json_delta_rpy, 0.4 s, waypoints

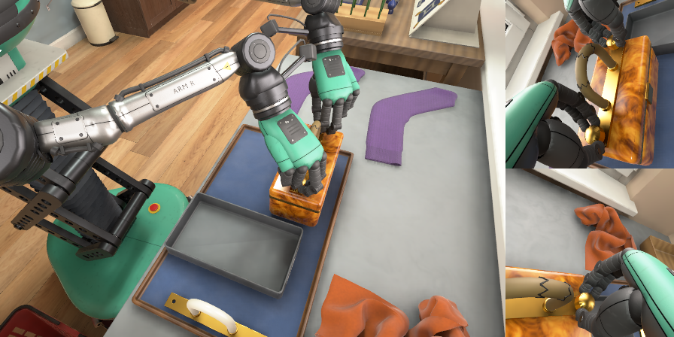R 637 -16 848, 1 0 -100, 83 -56 0, 17, tips 15 32 124, 23 64 125, 6 64 125, -10 40 61, -21 40 55. L 652 138 848, 1 0 -100, -52 85 0, 17, tips 15 -30 124, 23 -62 124, 6 -63 124, -10 -40 62, -21 -40 55. Camera 662 -340 1270, -20 60 -78, 96 29 -3

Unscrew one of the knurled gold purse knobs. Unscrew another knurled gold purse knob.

{"right": {"position": {"x": -0.5, "y": 0.4, "z": 0.5}, "rotation": {"roll": 0.2, "pitch": -0.1, "yaw": 47.5}, "grip": 0.03, "thumb": {"thumb_x": 1.7, "thumb_y": 15.8, "thumb_z": -4.9}, "index": {"index_x": -1.1, "index_y": -9.0, "index_z": -2.9}, "middle": {"middle_x": -0.2, "middle_y": -7.1, "middle_z": -2.8}, "ring": {"ring_x": 0.1, "ring_y": 0.9, "ring_z": -3.6}, "little": {"little_x": -0.3, "little_y": 0.8, "little_z": -3.1}}, "left": {"position": {"x": -0.4, "y": -0.6, "z": 0.6}, "rotation": {"roll": 0.2, "pitch": 0.1, "yaw": 37.0}, "grip": 0.03, "thumb": {"thumb_x": 2.0, "thumb_y": -18.8, "thumb_z": -6.0}, "index": {"index_x": -1.0, "index_y": 6.8, "index_z": -1.9}, "middle": {"middle_x": -0.9, "middle_y": 8.8, "middle_z": -2.9}, "ring": {"ring_x": 0.1, "ring_y": -0.9, "ring_z": -4.5}, "little": {"little_x": 0.1, "little_y": -0.1, "little_z": -2.8}}}
